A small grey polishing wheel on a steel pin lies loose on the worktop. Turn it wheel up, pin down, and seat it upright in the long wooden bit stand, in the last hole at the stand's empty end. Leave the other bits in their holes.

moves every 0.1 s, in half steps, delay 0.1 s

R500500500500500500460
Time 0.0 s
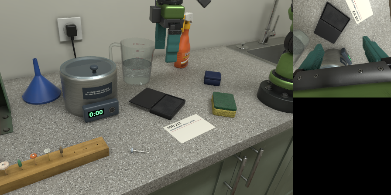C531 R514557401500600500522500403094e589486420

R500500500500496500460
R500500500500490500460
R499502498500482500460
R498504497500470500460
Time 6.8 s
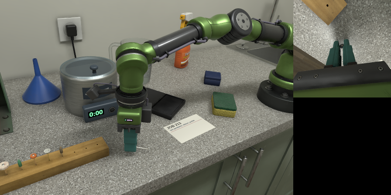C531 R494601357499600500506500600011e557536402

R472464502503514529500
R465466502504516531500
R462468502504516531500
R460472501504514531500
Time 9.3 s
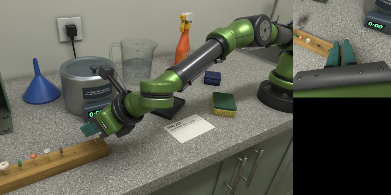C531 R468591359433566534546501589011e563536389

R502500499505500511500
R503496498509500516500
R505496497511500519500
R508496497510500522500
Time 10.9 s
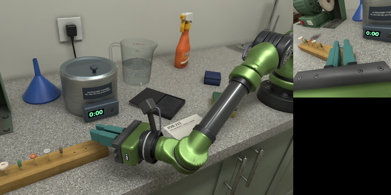C531 R473591356412515545546501589011e572542375

R500510500
R500510500
R500510500
hold
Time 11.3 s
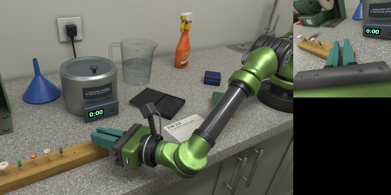C531 R473593356412515545546501589011e572544375

hold
R500504500500498500525
hold
R500504500499500498500
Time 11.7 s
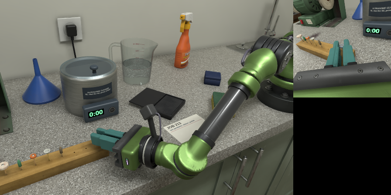C531 R473593356412515545546501589011e572544375

hold
hold
hold
hold
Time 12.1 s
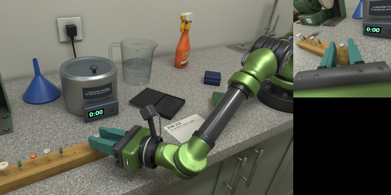C531 R473594356412515545546501589036e572544375

hold
R500498500
R501490502
R503480501
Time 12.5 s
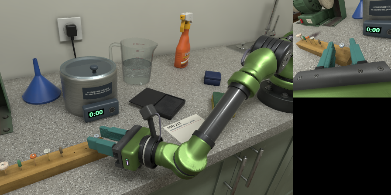C531 R473594356412515545546501589036e572544375

R510464493
R519454489e510456500
R529450485e514452500
R530454484
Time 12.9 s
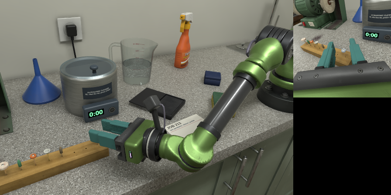C531 R475587355412515545545501589036e574537375

R525466487
R515480494
R507492495
hold
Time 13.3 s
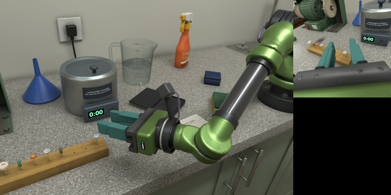C531 R480579352412516545545501589036e577530375

R500500500
hold
hold
hold
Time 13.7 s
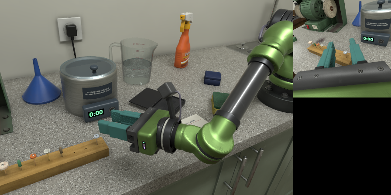C531 R480579352412515545546501589036e577530375

hold
hold
hold
hold
